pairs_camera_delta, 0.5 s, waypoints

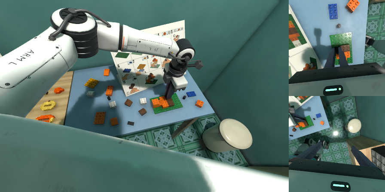R 439 -39 210, 0 54 84, 98 18 -11, 128. L 127 -6 566, 0 55 84, 26 81 -53, 15. Head 12 57. Camera 513, 0 -55 -84

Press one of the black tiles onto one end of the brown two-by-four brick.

R: position x=+0 y=+0 z=+0 | L: position x=+0 y=-1 z=-2 grip=+15
